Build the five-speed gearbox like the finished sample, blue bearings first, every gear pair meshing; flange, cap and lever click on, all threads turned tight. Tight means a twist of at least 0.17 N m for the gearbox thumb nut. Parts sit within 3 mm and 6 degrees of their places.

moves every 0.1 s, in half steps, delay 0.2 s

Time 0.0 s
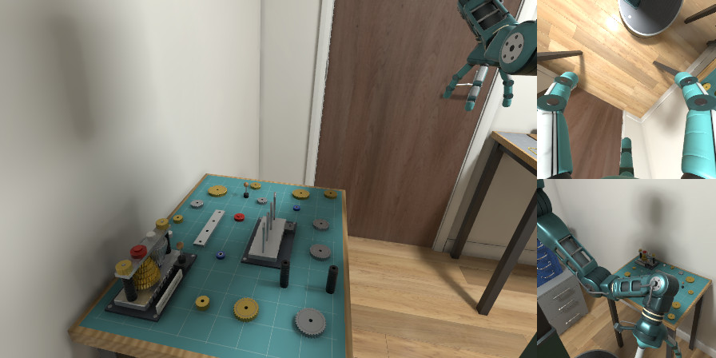C528 R638545457500600500401500514148t500416653i573542653m427542653e618508397

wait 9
R499500498500498500500
R489500489500488500500t500506500i495497500m505497500
R477502477500476500500t500512500i490494500m510494500
R467502466500466500500t500511500i490494500m510494500
R460502460500458500500t500509500i491495500m509495500
R449502456500452500500t500506500i491495500m509495500
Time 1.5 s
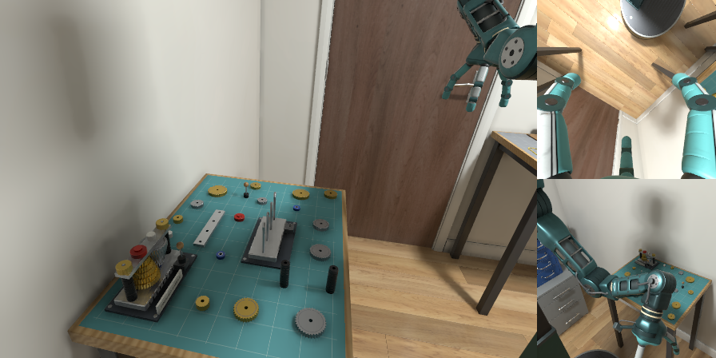C528 R636545455500600500400500505140t500422653i568539653m432539653e617511394

R443504450500446500500t500505500i491495500m509495500
R434504445500442500500t500505500i491495500m509495500
R426504440500440500500t500507500i491495500m509495500
R419504434498436501500t500508500i491495500m509495500
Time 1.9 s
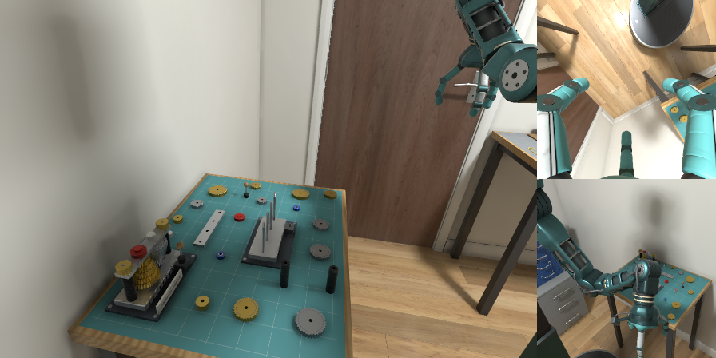C528 R625545446500600500404500470115t500432653i556532653m444532653e612519383

R413506430498434501500t500508500i490494500m510494500
R406506424498432501500t500508500i490494500m510494500
R403504421499432503500t500508499i490494495m510494495
R401504417499432503500t500508500i490494490m510494490
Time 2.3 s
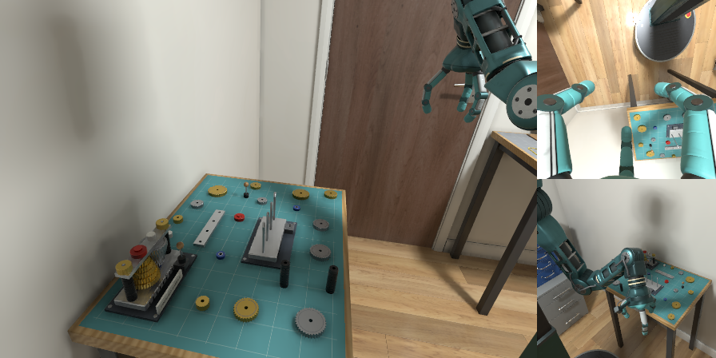C528 R608546432501600500429501430093t500441653i546526653m454526653e608526367

R400504414501434502500t500508500i490494486m510494486
R399506412498436501500t500512494i490494488m510494488
R400506409498436501500t500512491i490495493m510494493
R407504411499440503500t500511488i491495497m509495497
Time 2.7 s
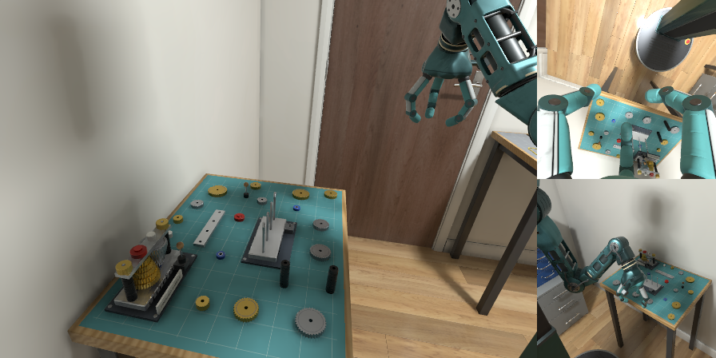C528 R587547415501600501471501404066t500451653i532518644m468518644e608530352

R415504414499446503500t500512489i495497499m505497499
R422504420496452502500t500510493i497498500m503498500
R430504425496456502500t500508496m501499500
R439504436499462503500t500505499
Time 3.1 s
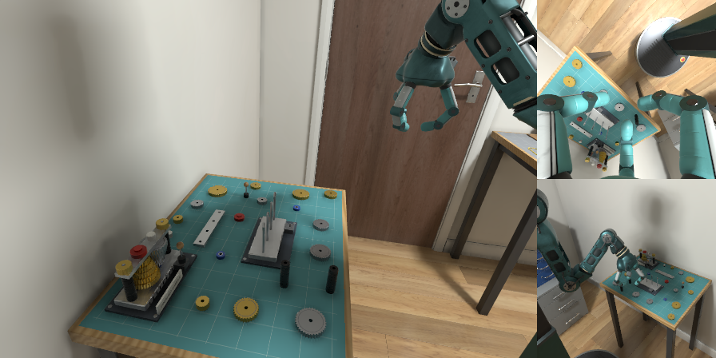C528 R567548396501600501516501401039t500466640i522512637m479512637e609531344

R453502448499470503500t500504500
R473502470498484501500t500498500i492495495m508495495
R489500489t500502500i500500499m501500500
R498500501498500501500
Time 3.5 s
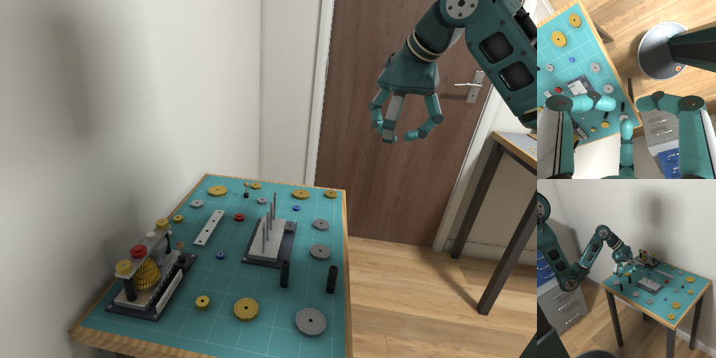C528 R555548382500600501543501410032t500475637i521512637m480512637e609531342

R501500502i504502502m496502502
hold
B500500499
B500500490
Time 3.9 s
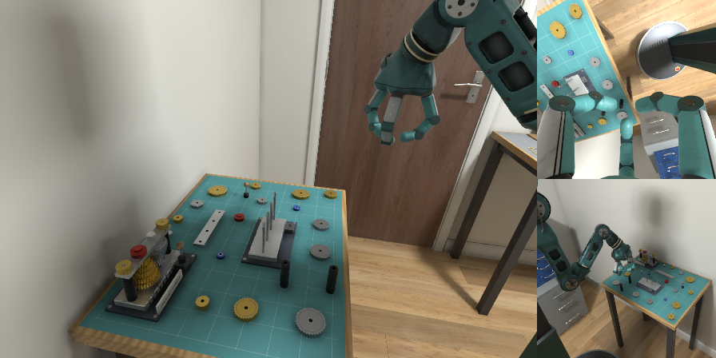C528 R553549380500600500546500411029t500476637i520511636m481511636e609531342

B500500474
B500500455
B500500442
R502500504 B500500436
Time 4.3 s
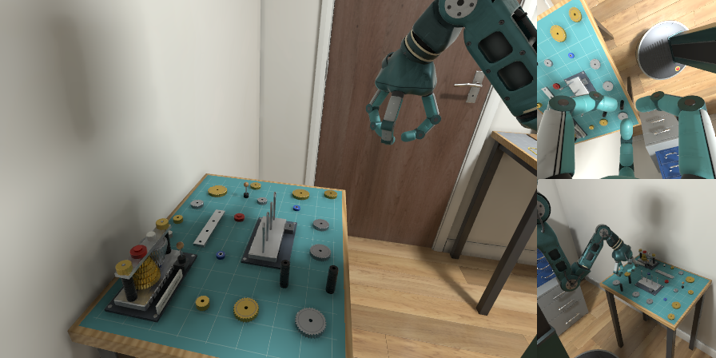C528 R555549383500600500543500410030t500477637i520512636m480512636e609531343

B500500438
B500500446
B500500460
B500500478
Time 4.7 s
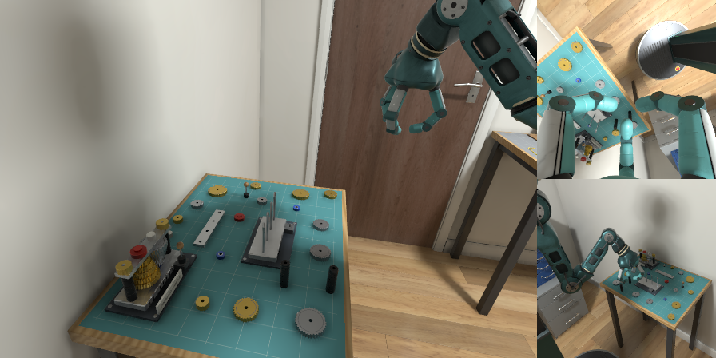C528 R563549395500600500528500404030t500477637i520512636m480512636e610531347

R499500498 B503500494
R497500497 B514500501
B528500502
B542500501
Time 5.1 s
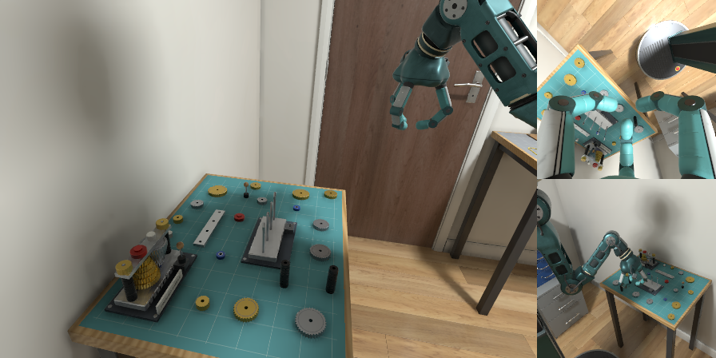C528 R570548402500600500518500402030t500477637i520512636m480512636e611531349

B552500501
B559500501
B561500501
R502500499 B558500501
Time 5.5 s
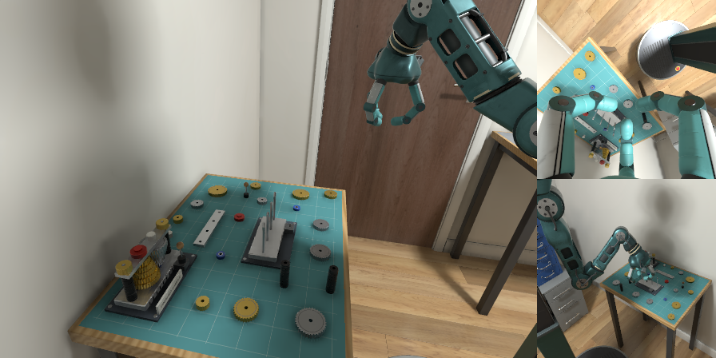C528 R555548408500600500518500402030t500477637i520512636m480512636e597531356

B552500501
B543500501
B531500501
B516500500
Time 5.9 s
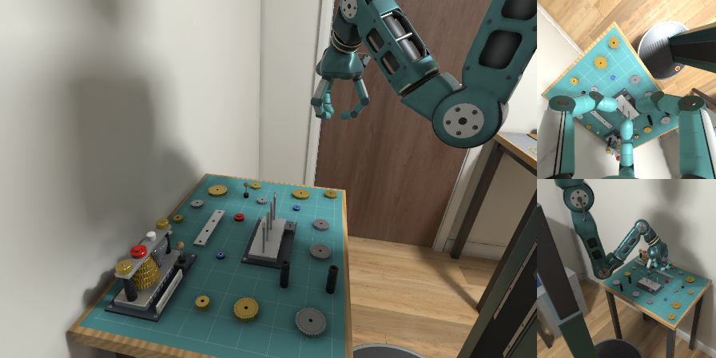C528 R531549419500600500518500402030t500477637i520512636m480512636e574531366

B504500506
B499500520
B499500539
B500500553
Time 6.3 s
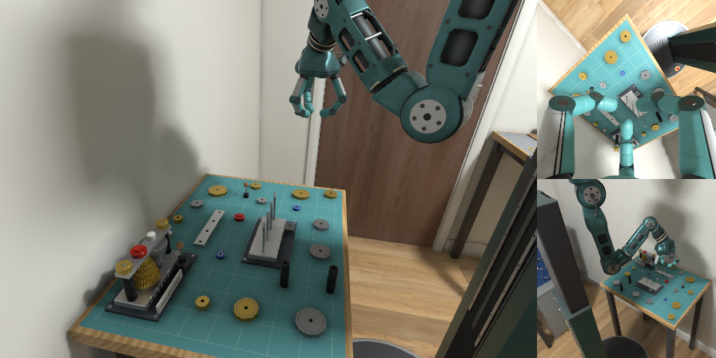C528 R522549422501600500519500402030t500477637i520512636m480512636e566531370

B500500558
R492502501 B500500554
B500500543
B500500525
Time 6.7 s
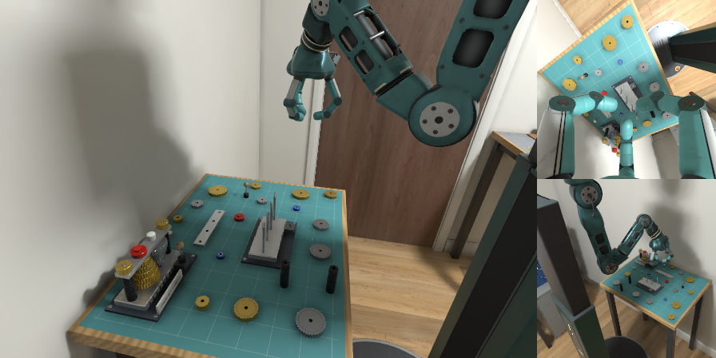C528 R515549412500600500532500405030t500477637i520512636m480512636e565531366

hold
hold
hold
hold
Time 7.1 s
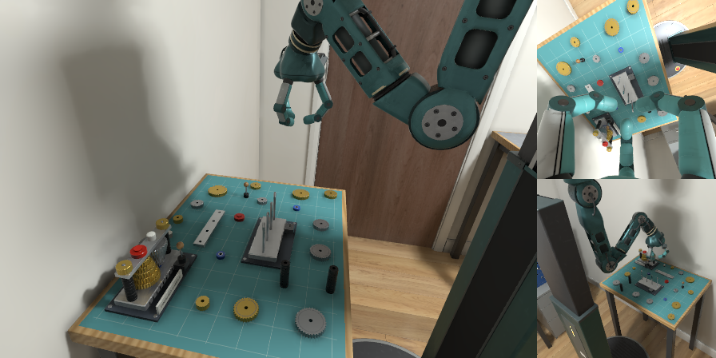C528 R511548405500600500541500409030t500477637i520512636m480512636e564531364

hold
hold
hold
R502502499
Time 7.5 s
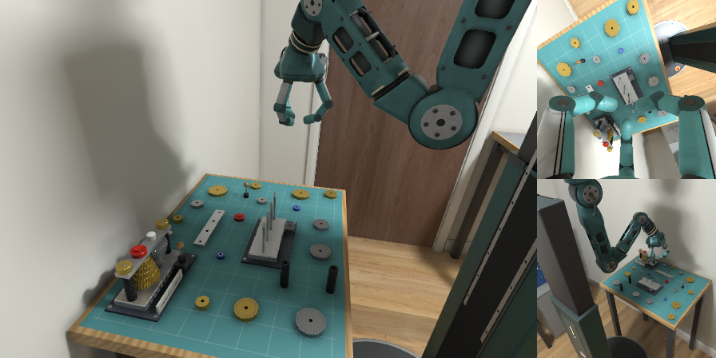C528 R511549405500600500540500408030t500477637i520512636m480512636e564531364

R500514500e500514500
R498530501e498530501
R498542501e500542500
R500550500e506542498
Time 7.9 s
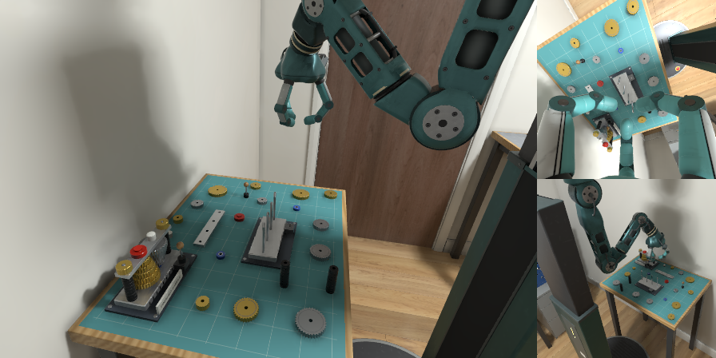C528 R511550405500600500540500408030t500477637i520512636m480512636e564532364

R502550499e506542498
R502546499e504542498
R500542500e500542500
R500540500e498542501
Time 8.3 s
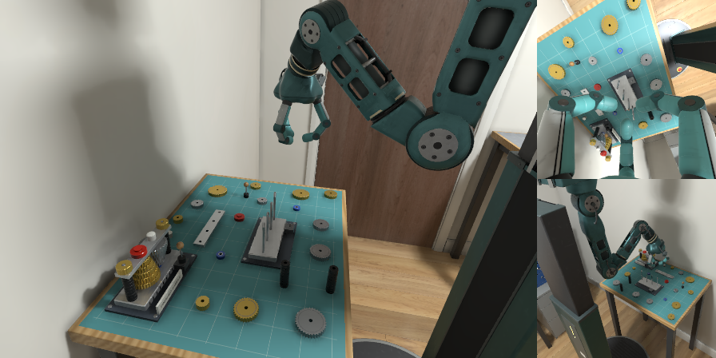C528 R511559405500600500540500408030t500477637i520512636m480512636e565541363

R498540501e498542501
R500542500e500542500
R500542500e500542500
R500540500e500542500
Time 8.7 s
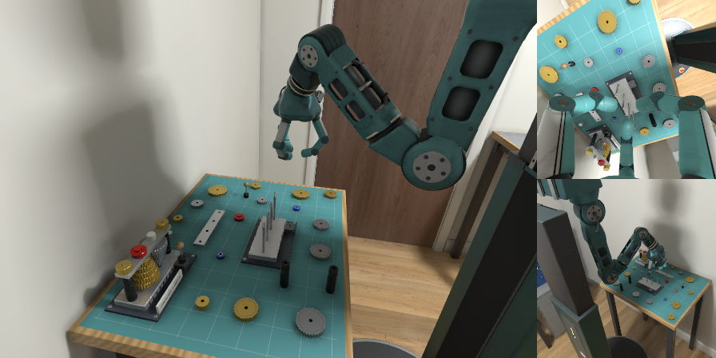C528 R511569405500600500540500408030t500477637i520512636m480512636e565550363

R500534500e496540502
R500524500e491538504
R500512500
hold
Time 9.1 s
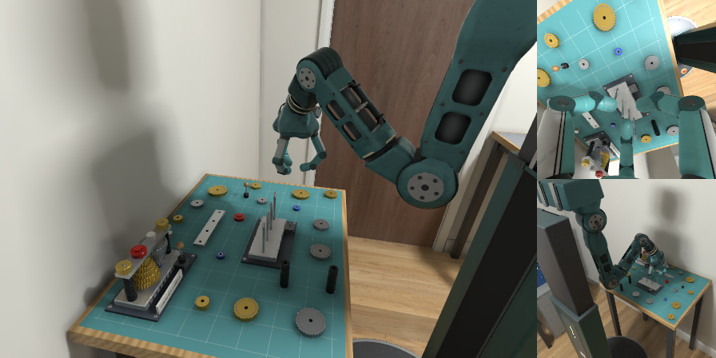C528 R511578405500600500540500408030t500477637i520512636m480512636e565559363

hold
hold
hold
R501500508
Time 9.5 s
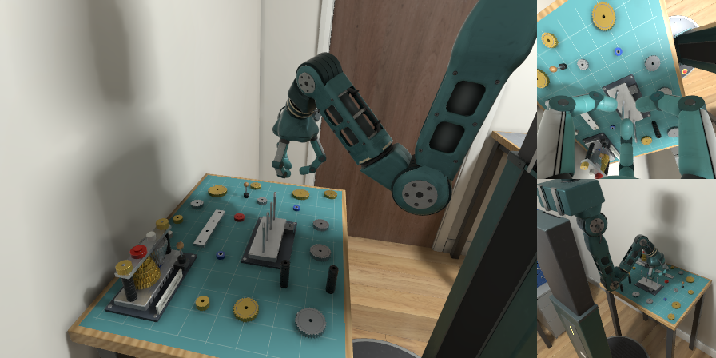C528 R511579405500600500540500408030t500477637i520512636m480512636e564562364

R505504517
R510534530
R515568541
R517586547
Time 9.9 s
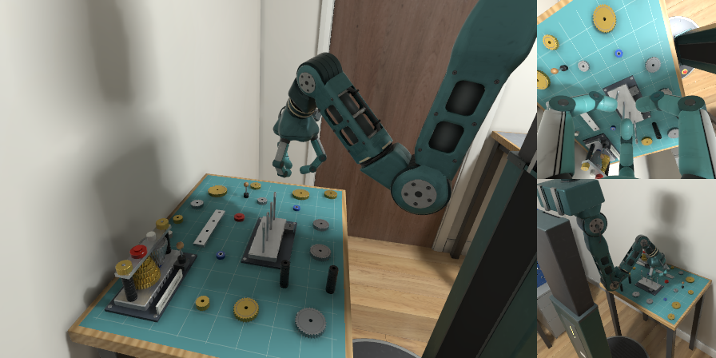C528 R511579407500600500540500408030t500477637i520512636m480512636e564561364

R517588547
R518588544
R516584543
R510570529
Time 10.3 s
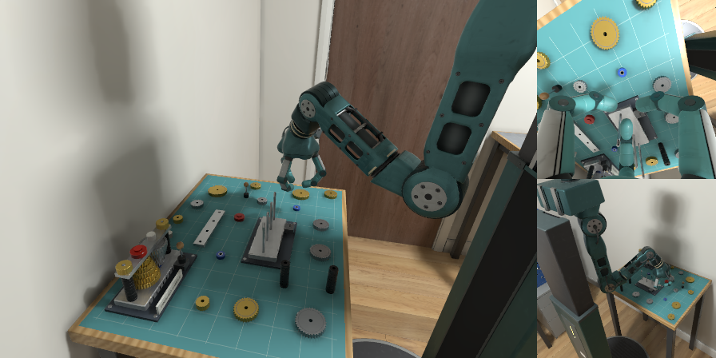C528 R515596416500600499540499408030t500477637i520512636m480512636e569562361

R505550513
R503528503
hold
hold
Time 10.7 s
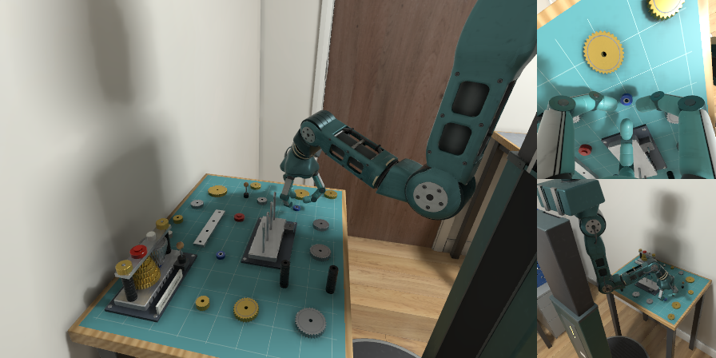C528 R517610423500600499540499408030t500477637i520512636m480512636e570562360

hold
R498508501
R499516503
R499518503
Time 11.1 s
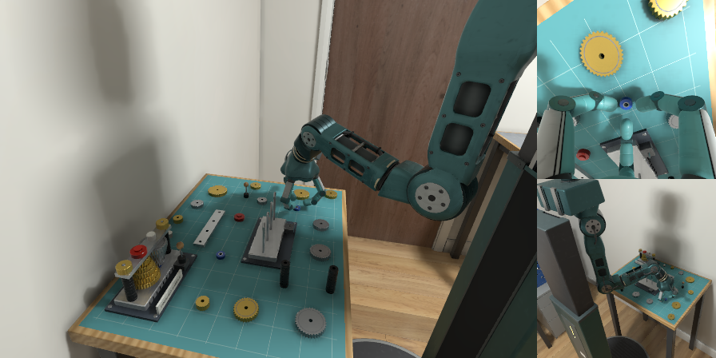C528 R517612423500600500540500408030t500477637i520512636m480512636e571562360

R500516500
R500512500
R500508500
R500504500
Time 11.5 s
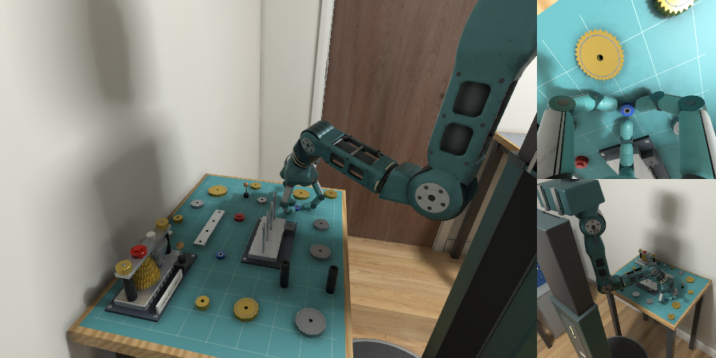C528 R517615423500600500540500408030t500477637i520512636m480512636e571562360

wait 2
Rt500506500i496498500m504498500
hold
Ri496498500m504498500
Rt500504500i496498500m504498500
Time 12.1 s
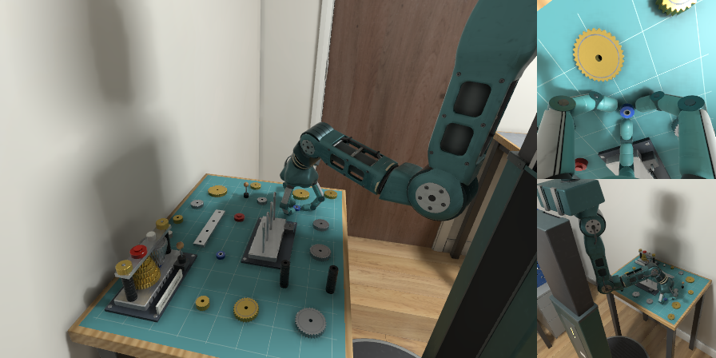C528 R517616423500600500540500408029t500478637i520511636m480511636e571562360

Rt500503500i496498500m504498500
Rt500503500i496498500m504498500
Rt500499500i499500500m501500500
R500502500t500502497i495497496m505497496
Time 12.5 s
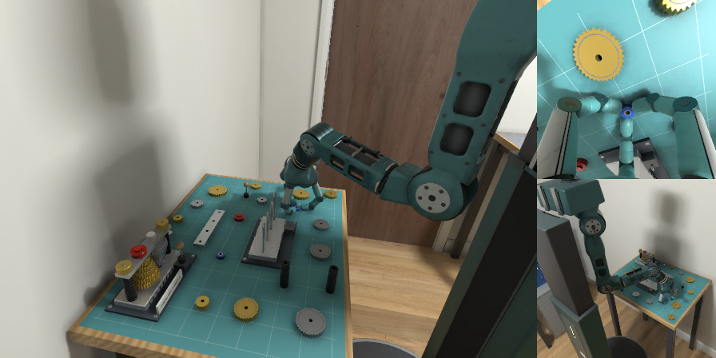C528 R517616423500600500540500408018t500484636i516509636m485509636e571562360

Rt500506495i491495493m509495493
Rt500508494i489493491m511493491
hold
Rt500507496
hold
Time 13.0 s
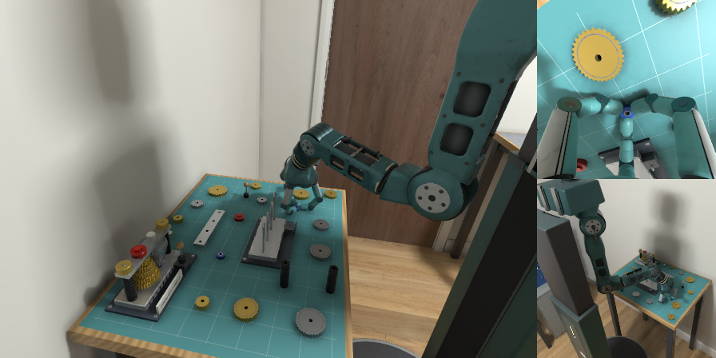C528 R517616423500600500540500408015t500485635i514508636m486508636e571562360

hold
R500478500
R499452498
R495428493
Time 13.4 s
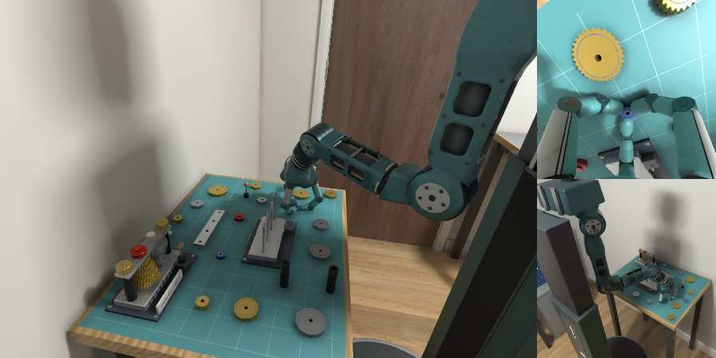C528 R517616423500600500540500408015t500485635i514508635m486508635e571562360

R489414485
R479414465
R467424446
R457442431
